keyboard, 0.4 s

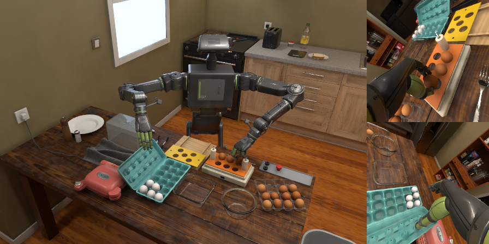R -178 854 1224, 1 100 0, 29 0 -96, 96, tips 15 -12 123, 21 106 124, 4 106 125, -13 107 122, -28 104 102. L 323 1026 1313, -1 100 -3, 91 2 41, 33, tips 15 -22 124, 24 -71 125, 6 -71 125, -10 -43 56, -22 -42 51. Base. Camera 1910, 0 52 86, 100 -1 0

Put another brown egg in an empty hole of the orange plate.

L> d1 f4 x14
